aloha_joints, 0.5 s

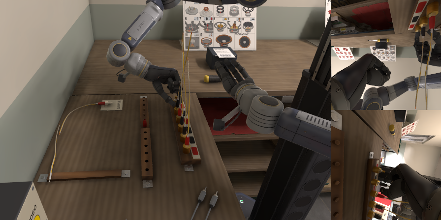R joints 35 80 -119 75 -46 100 -18, 313 -136 66, -43 66 -61, -83 -55 -1, 8, tips 15 31 124, 15 63 126, 6 45 68, -9 41 60, -22 40 55. L joints -47 -33 3 124 88 -46 130, 198 -106 196, 34 -82 46, 48 57 66, 0, tips 15 -41 123, 22 -51 126, 4 -50 125, -12 -51 122, -27 -53 109. Torso joints 628. Base. Camera 466 542 493, -14 -82 -56, -99 15 3
[-0.823, -0.574, 0.046, 2.172, 1.528, -0.808, 2.264, 0.00, 0.015, -0.041, 0.123, 0.022, -0.051, 0.126, 0.004, -0.050, 0.125, -0.012, -0.051, 0.122, -0.027, -0.053, 0.109, 0.611, 1.400, -2.071, 1.310, -0.797, 1.738, -0.319, 0.09, 0.015, 0.031, 0.124, 0.015, 0.063, 0.126, 0.006, 0.045, 0.068, -0.009, 0.041, 0.060, -0.022, 0.040, 0.055, 0.628, 0.000, 0.000, 0.000]

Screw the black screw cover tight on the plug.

[-0.824, -0.573, 0.044, 2.172, 1.525, -0.806, 2.267, 0.00, 0.015, -0.044, 0.123, 0.021, -0.048, 0.125, 0.005, -0.049, 0.124, -0.012, -0.051, 0.122, -0.027, -0.053, 0.109, 0.249, 1.424, -2.104, 1.190, -0.999, 1.954, -0.623, 0.08, 0.015, 0.031, 0.124, 0.015, 0.063, 0.126, 0.006, 0.044, 0.072, -0.010, 0.040, 0.066, -0.021, 0.039, 0.059, 0.628, 0.000, 0.000, 0.000]
